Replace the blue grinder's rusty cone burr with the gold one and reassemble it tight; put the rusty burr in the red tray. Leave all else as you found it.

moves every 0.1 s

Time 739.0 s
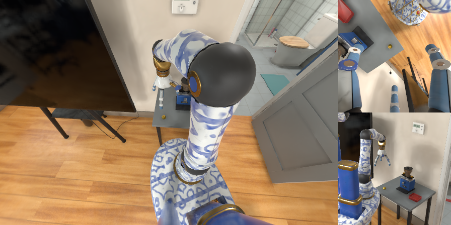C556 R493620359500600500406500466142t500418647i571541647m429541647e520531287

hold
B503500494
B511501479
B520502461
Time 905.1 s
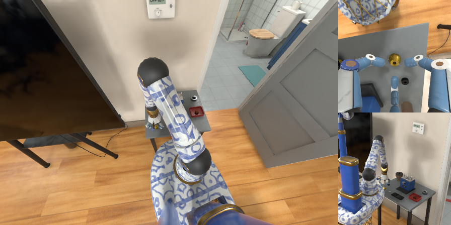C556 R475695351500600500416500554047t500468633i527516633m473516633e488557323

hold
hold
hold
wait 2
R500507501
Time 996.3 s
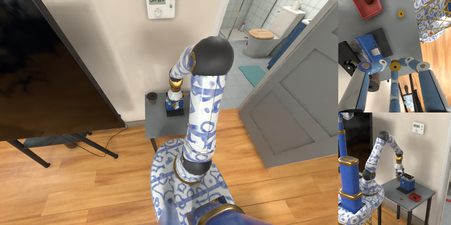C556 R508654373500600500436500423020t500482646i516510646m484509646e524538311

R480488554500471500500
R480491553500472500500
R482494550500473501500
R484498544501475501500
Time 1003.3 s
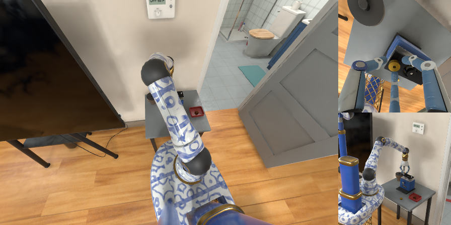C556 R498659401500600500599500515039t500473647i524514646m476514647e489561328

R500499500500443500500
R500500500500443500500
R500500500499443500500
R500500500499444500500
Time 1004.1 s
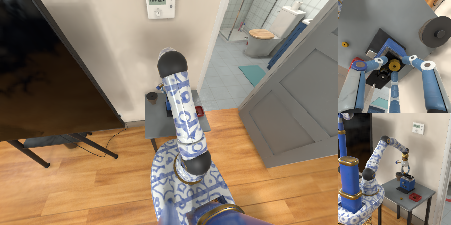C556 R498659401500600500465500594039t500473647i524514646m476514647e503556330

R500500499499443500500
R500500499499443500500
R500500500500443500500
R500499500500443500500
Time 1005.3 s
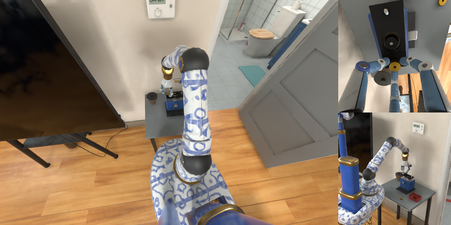C556 R498659401500600500450500413026t500479646i518510646m482511646e520555334

Rt500504500i497498500m499500500
R500500500i498499501m499500500
R500500500500506500500t500499500i497498500
R500500500500526500500t500502499i498499499m504498499e490499498
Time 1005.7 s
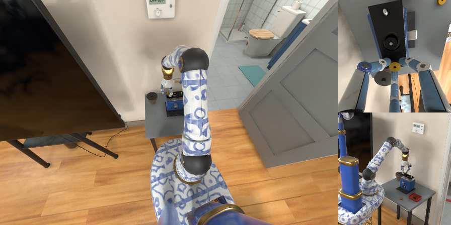C556 R498659401500600500448500415024t500481647i517510647m481511646e520555334

R499500500500546500500t500507497i493496496m509495496
R499500500500555500500t500511495i489494494m513493494
R500500500500557500500t500512495i487494493m512493494
R500499500501557500500i487495494m510493495
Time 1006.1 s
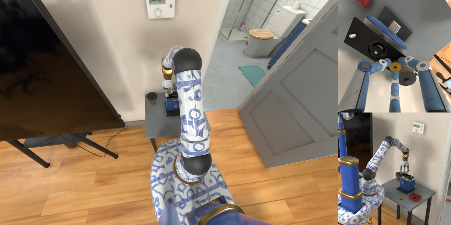C556 R498659401500600500404500472020t500483646i517507646m484510645e514555332

R499499500501557500500t500510496m510492495
R499499500500557500500i486496494m509491495
R499499500500557500500
R500499501500557500500
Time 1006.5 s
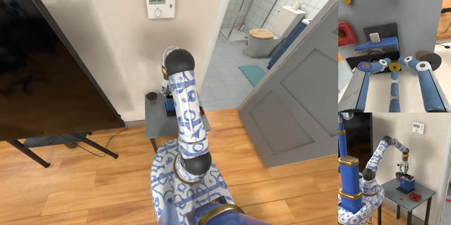C556 R498659400500600500421500561020t500482646i516507646m484510646e508555331

R500499501500557500500
R500499501500557500500e482503497
R500499501500557500500
R500500501501557499500
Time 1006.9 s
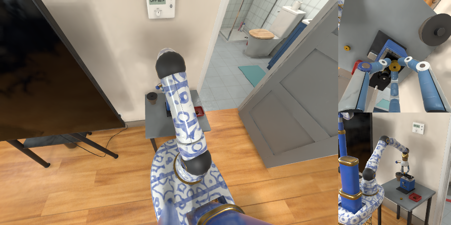C556 R498659401500600499492501600020t500482646i516507646m483509646e502556330

R501500501501557499500
R501499501500557500500
R501499501500557500500t500511495i487497494m510492494
R501500500500557500500
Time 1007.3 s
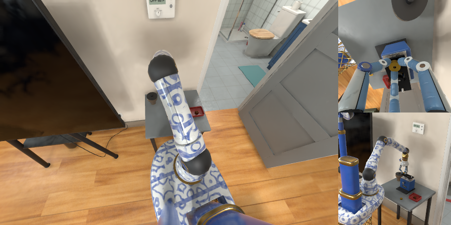C556 R498659401500600500568501573020t500482646i516508646m483509646e496558329

R501500500501557499500
R502499500500557499500
R501499500500557500500
R502500500500557500500e483510497
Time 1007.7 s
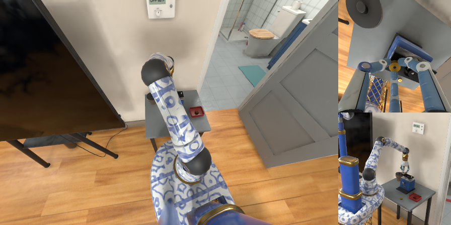C556 R498659401499600500600501499020t500482646i516508646m483509646e490561328

R502500499500557499500
R501499499500557499500
R501499499500557500500
R501500499500557500500
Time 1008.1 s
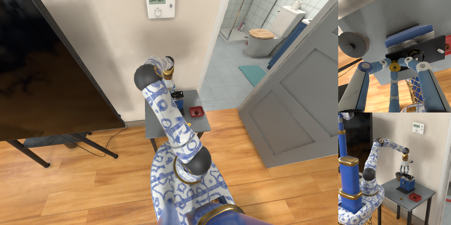C556 R498659401499600500566501425020t500482646i515508646m483509646e483565327

R501499499500557499500t500508496i492497496m507494496
R500499499500557499500t500502499i498499499m502498499
R500500499500552500500t500499500i501500500m499500500
R500500499500532500500t500499500i501501500m499501500
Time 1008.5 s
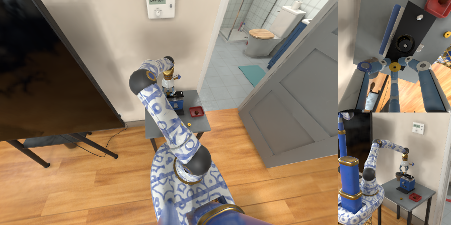C556 R498659401500600501496501400023t500481646i517508646m482510646e478569326

Rt500498500i501501500m498501500
Rt500497500i501502500m498501500
Rt500492500i505504500m494503500
Ri505504500m496503500
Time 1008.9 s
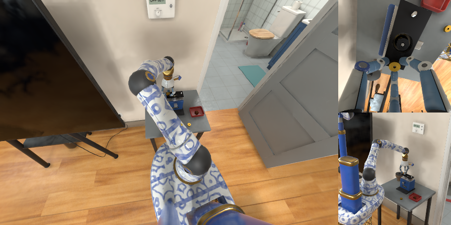C556 R498659401500600500492500400032t500475647i520511646m478512646e477570326

R500500500500495500500
R500499500500475500500m499501501e503497501
R500499500499454500500i501501501
R500500500499445500500
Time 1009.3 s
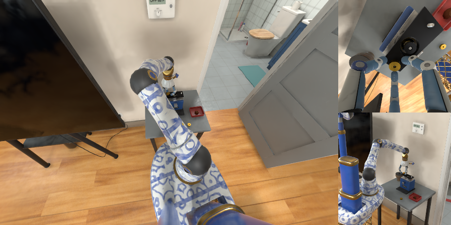C556 R498660401500600500526500403038t500472647i523513646m476513647e479569327

R501500500500443501500
R500499500500443501500
R500499500500443500500
R500499500500443500500e512491501
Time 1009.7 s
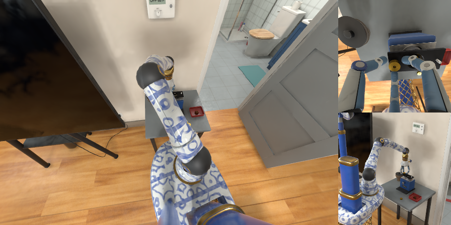C556 R498660401500600500593500464038t500472647i524513647m476513647e485564327

R500500500500443500500
R500500500500443501500
R501500500500443501500
R501499500500443500500
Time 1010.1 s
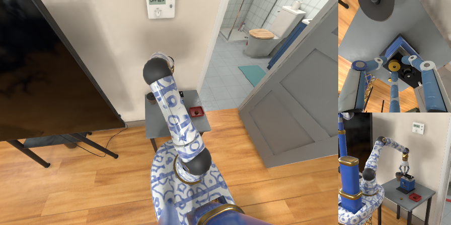C556 R498660401500600500594500535038t500472647i524513647m476513647e491560328

R500499500500443500500
R499499500500443501500
R500500500500443501500
R500500500500443500500e512497502
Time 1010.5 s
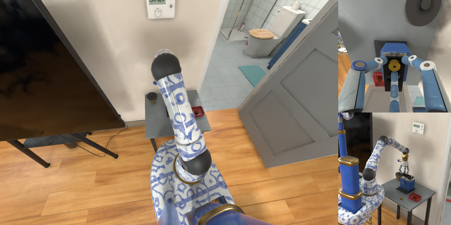C556 R498660401500600500526500596038t500472647i524513647m476513647e498557329

R500500500500444500500
R500499500500443500500
R501499500500443500500
R500500500499443500500
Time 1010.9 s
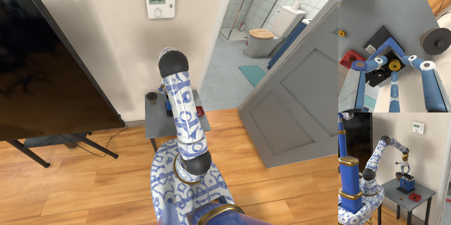C556 R498659401500600500456499590038t500472647i524513647m476513647e504555330

R500500500499443500500
R500500500500444500500
R500500500500444500500
R500500500500443500500
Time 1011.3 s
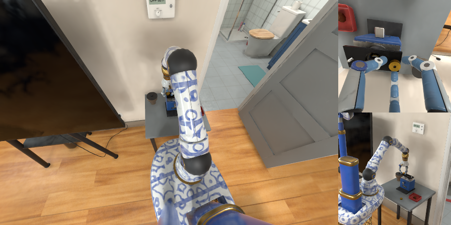C556 R498659401500600500402500518038t500472647i524513647m476513647e510555332

R500499500500443500500
R500499500500443500500
R500500500500443500500t500503500i496498500m504498500e512500503
R500500500500443500500t500509500i491495500m508496500
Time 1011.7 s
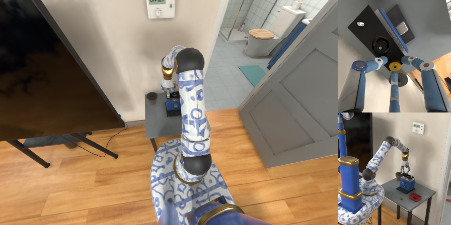C556 R498659401500600500415500447037t500473647i523513647m477513647e516555333

R500500499500448500500t500503500i497499499m502499499
R500500500500468500500t500505498i493496497m507496497
R500500500t500502500i497498500m503498500
Rt500504501
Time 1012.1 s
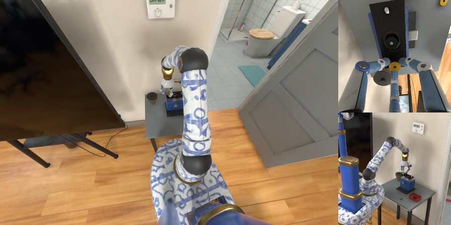C556 R498659401500600500450500413024t500480646i517510647m483510646e520555334

Rt500503501i502501501m498501501
R500500500500505500500t500501500i498499499m502500499
R500500500500525500500t500504497i492496496m508496496
R500500500500546500500t500507496i487493494m513493494
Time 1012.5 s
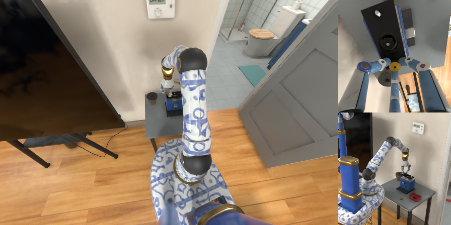C556 R498659401500600500438500422023t500481647i517509647m483510646e519555333

R500500500500556500500t500510495i485492492m514491493
R500499500500557500500
R500499500500557500500m512492494
R500499500500557500500i485494493
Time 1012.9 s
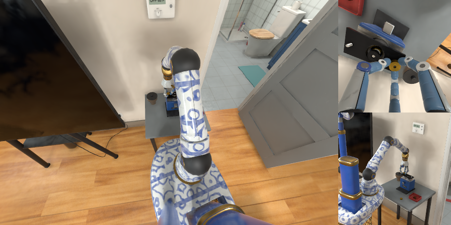C556 R498660401500600500400500493020t500481646i516508646m484509646e513555332

R500499500500557500500e483501496
R500499500500557500500
R500499500500557500500
R500499500500557500500
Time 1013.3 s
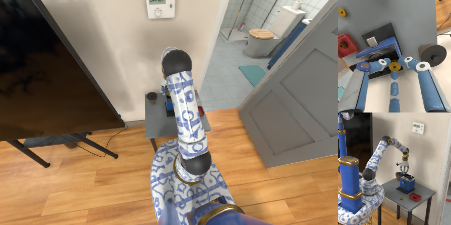C556 R498659401500600500435500576020t500481646i516508646m484509646e506555331

R500500500500557500500
R500500500500557499500
R500499500500557499500
R500499500500557500500
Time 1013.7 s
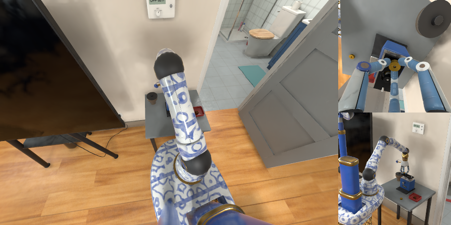C556 R498659401500600500513500599020t500481646i516508646m484509646e500557330

R500500500501557500500
R500500500500557500500e482506497
R501499500500557500500
R500499500500557499500
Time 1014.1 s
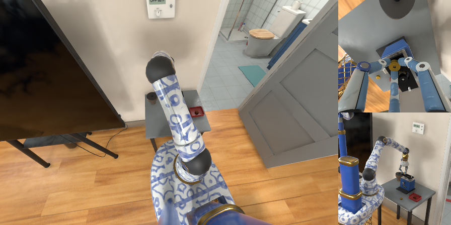C556 R498660401500600500582500557020t500481646i516508646m484508646e494559328

R500500500500557499500
R500500500500557500500
R501499500500557500500
R501499500500557500500
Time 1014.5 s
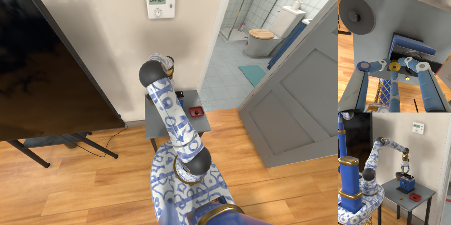C556 R498660401500600500599500488020t500481646i516508646m484508646e488562328

R500500500500557499500
R500499500500557499500e483512497
R500500500500557500500
R501499500500557500500t500507497i490495496m509495496
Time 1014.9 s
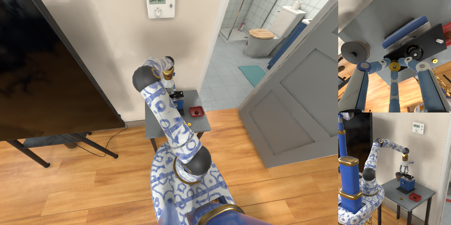C556 R498660401499600500549500413020t500481646i516508646m484509646e481566327

R501499500500557500500t500502499i497499499m503498499
R500500500500551499500t500499500i501500500m499500500
R500500500500531499500t500498500i501501500m499500500
R500500500500511500500t500498500i501501500m498500500
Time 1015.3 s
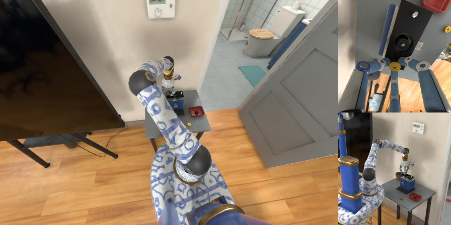C556 R498659401500600500492500400024t500479646i518509647m482510647e477570326

Rt500498500i502502500m498501500
R500500500500500500500t500494500i506504499m494503499
hold
Ri505503500m496503500
